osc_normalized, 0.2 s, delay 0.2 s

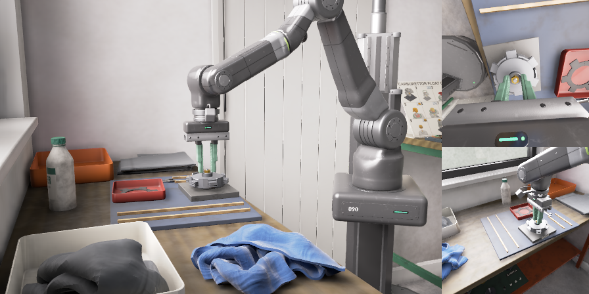R 395 -446 77, 0 0 -100, 48 -88 0, 22. Camera 1455 -118 312, -95 -26 -16, -26 97 -1

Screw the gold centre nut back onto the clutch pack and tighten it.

[0.003, 0.001, 0.000, 0.001, 0.000, 0.632, 0.60]
